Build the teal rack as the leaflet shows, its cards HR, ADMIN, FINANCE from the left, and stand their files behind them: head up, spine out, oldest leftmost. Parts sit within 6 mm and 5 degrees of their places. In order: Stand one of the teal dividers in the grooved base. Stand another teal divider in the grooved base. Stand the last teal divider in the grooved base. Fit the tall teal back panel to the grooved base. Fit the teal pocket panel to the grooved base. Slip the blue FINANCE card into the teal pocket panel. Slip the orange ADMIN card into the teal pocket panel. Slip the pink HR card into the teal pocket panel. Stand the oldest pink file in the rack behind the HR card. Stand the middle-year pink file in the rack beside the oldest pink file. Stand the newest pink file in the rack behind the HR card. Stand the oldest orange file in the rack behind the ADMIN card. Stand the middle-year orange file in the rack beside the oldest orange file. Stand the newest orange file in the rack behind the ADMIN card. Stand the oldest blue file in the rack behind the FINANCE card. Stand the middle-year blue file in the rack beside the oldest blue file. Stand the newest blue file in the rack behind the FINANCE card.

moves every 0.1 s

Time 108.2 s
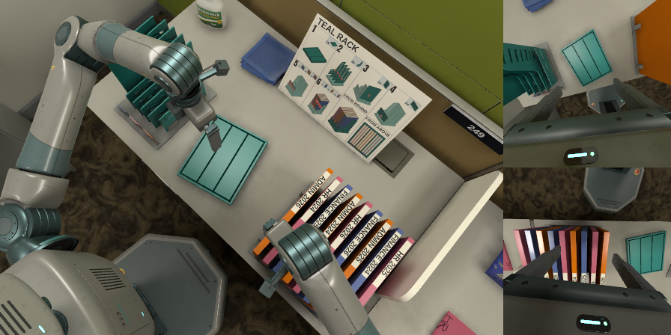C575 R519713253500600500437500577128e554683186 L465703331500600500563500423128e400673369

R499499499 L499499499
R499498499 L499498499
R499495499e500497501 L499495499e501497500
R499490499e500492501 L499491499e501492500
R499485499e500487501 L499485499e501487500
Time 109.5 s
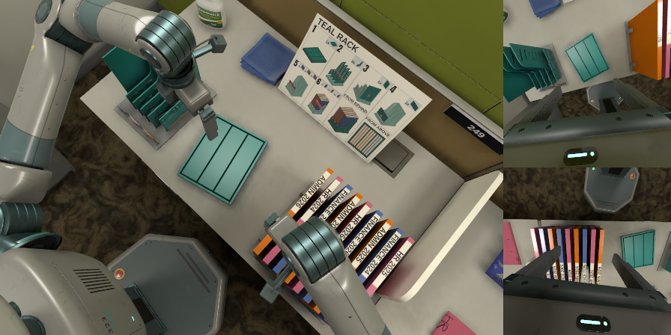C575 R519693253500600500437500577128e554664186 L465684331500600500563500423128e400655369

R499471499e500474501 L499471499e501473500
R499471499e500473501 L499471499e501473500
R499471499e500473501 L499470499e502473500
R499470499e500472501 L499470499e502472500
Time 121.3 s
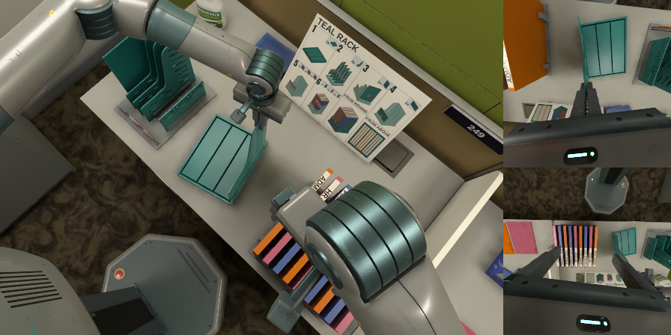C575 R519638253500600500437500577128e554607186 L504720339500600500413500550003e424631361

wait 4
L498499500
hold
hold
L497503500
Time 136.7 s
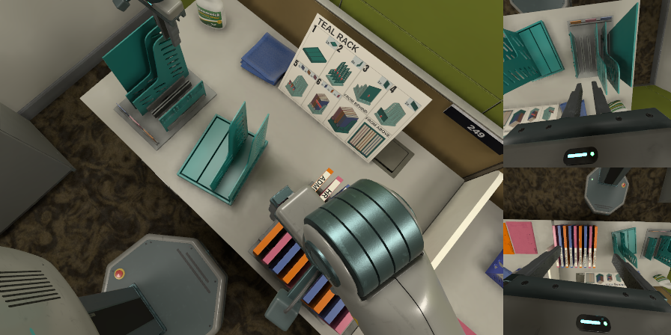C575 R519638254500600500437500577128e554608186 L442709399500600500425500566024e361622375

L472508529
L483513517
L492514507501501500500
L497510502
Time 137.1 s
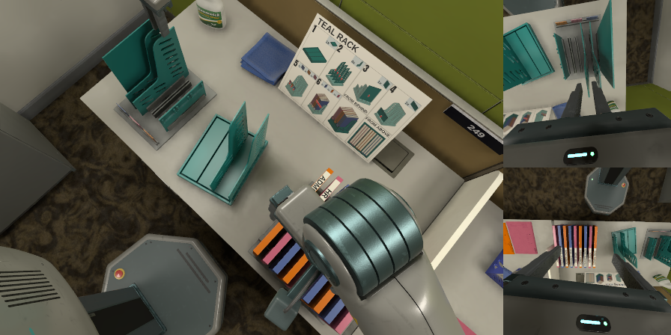C575 R519638254500600500437500577128e554608186 L433713409499600501427499568024e358624374

hold
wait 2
L500498498
hold
L501498498
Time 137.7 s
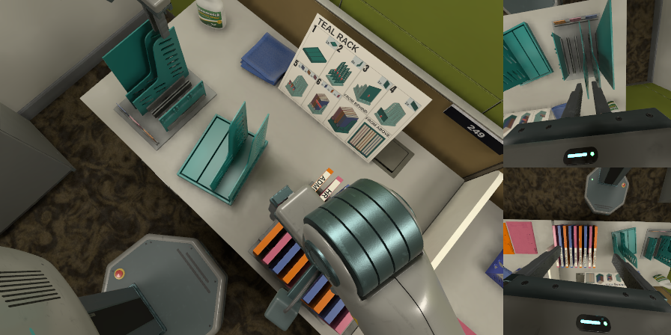C575 R519638254500600500437500577128e554607186 L433714409499600501427499569024e358624374

L502498497
hold
hold
L500498498
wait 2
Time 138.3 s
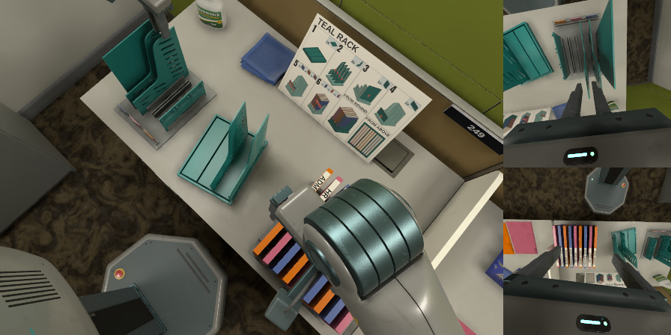C575 R519638254500600500437500577128e554607186 L433714409499600501427499569024e358624374

L499505499
L499514500e509503501
L499525500
L500531500
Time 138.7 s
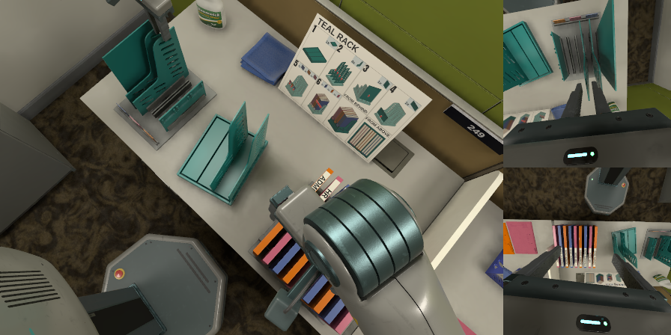C575 R519638254500600500437500577128e554607186 L433718409499600501427499569024e359625374

L499529499
L499522498500500500500
hold
L499504498
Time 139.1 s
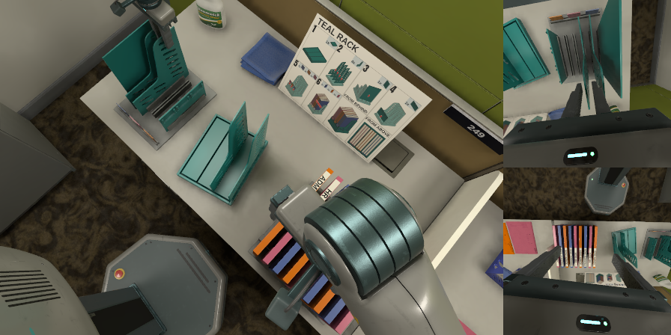C575 R519638254500600500437500577128e554607186 L433727409499600501427499569024e361629374

hold
hold
hold
L500499499500500500476
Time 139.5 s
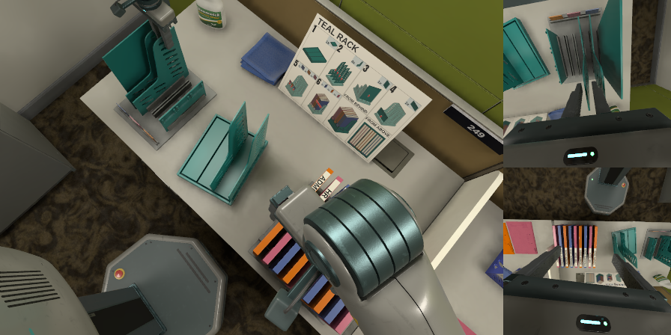C575 R519638254500600500437500577128e554607186 L433727409499600501427499569024e361629374

hold
hold
L500498498
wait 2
L500490498
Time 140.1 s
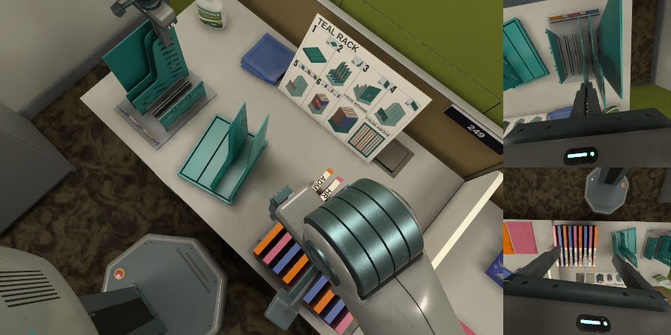C575 R519638254500600500437500577128e554607186 L433727409499600501427498569003e361629374

L500480498
L501462498
L502449496
L507444488499499500500
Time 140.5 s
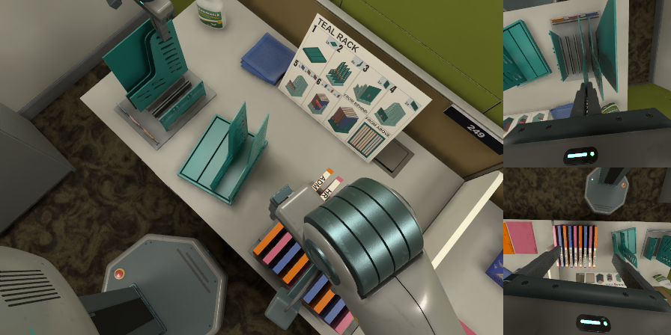C575 R519638254500600500437500577128e554607186 L433720409499600501427498569003e359625374

L514446479500497500500
L522449470500496500500
Re500502501 L528451463500495500500e515480502
L532455457499495500500e522480502
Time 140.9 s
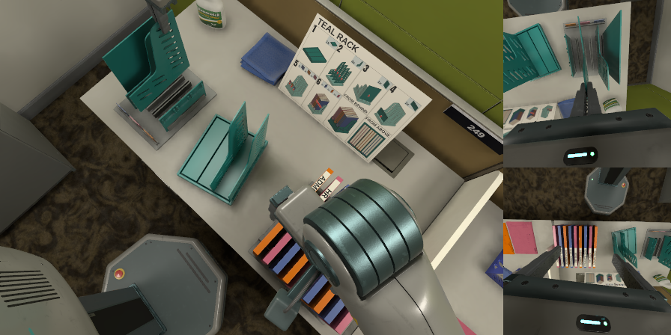C575 R519638254500600500437500577128e554607186 L438703403499600501425499566003e360619375

L535461453499495500500
L538473449499495500500
L540485445499494500500
L542496443499494500500
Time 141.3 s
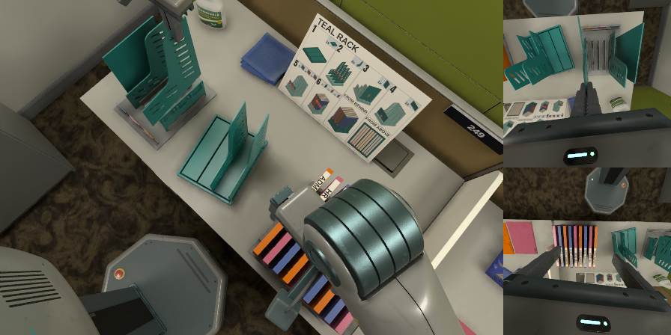C575 R519638254500600500437500577128e554607186 L452691385499600501421499561003e368614375

L542506444500494500500
L538520448500495500500e545506498
L534534454500495499500
L530545458499495499500
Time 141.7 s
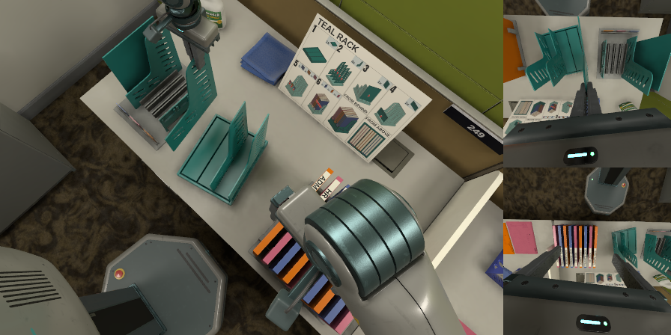C575 R519638253500600500437500577128e554607186 L466696368500600501417499555003e382616375

L527550462499495499500
L524549467499495500500
L519545473499496500500
L512535482
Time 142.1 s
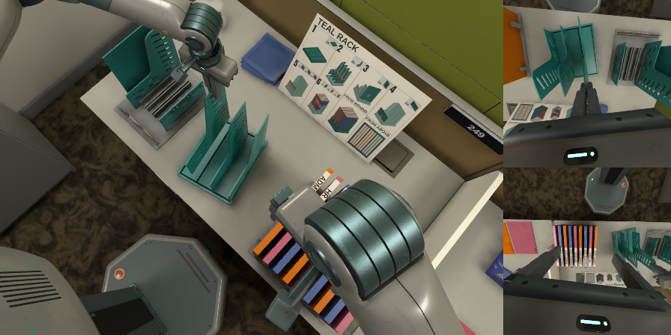C575 R519638253500600500437500577128e554607186 L474713357500600500414500550003e393624373

L506525490
L501513495
hold
hold
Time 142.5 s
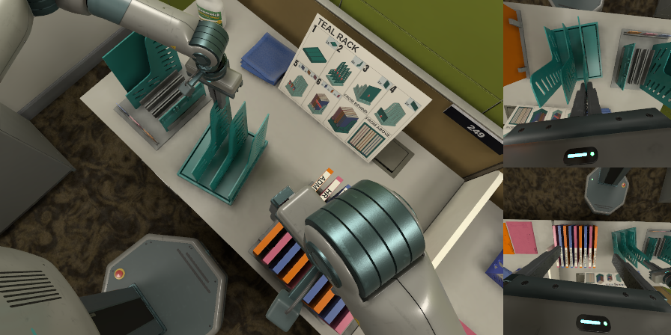C575 R519638253500600500437500577128e554607186 L476720355500600500413500550003e395628372

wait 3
L499499499
L498499500
hold
hold
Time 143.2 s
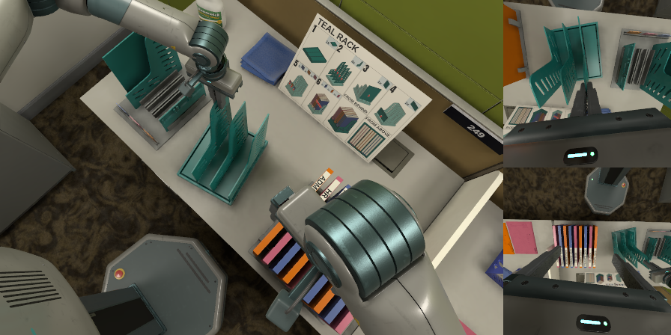C575 R519638253500600500437500577128e554607186 L476720355500600500413500550003e395628372

L499499499
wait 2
L499500500
L499502500501499501500
L499504500
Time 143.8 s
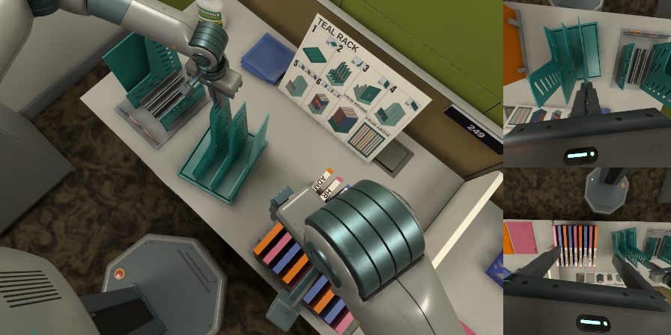C575 R519638253500600500437500577128e554607186 L476720355500600500413500550003e395629372

L499506499
L499508499
L499511499
L501514498500500501500
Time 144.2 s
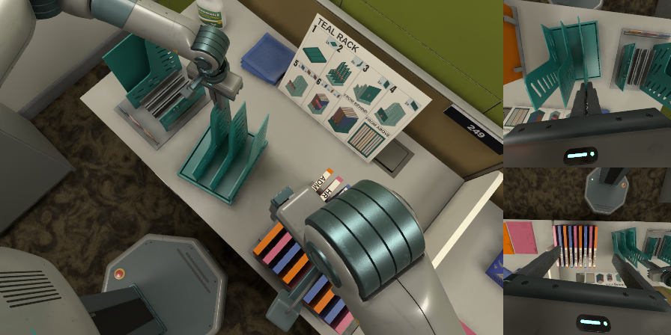C575 R519638253500600500437500577128e554607186 L476723355499600501413499549003e396630372

L502516497501500502500
L502513497
hold
hold
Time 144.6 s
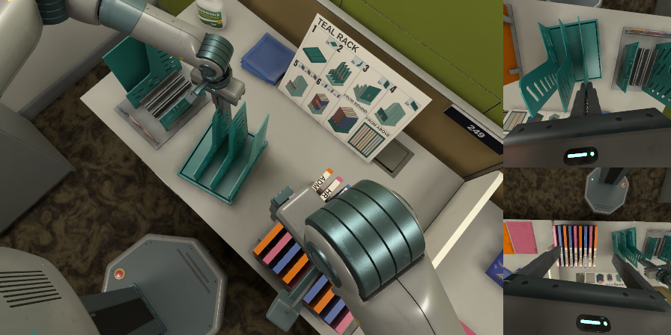C575 R519638253500600500437500577128e554607186 L477728355498600501413497550003e399633371

hold
hold
hold
L499500499500500500521
hold
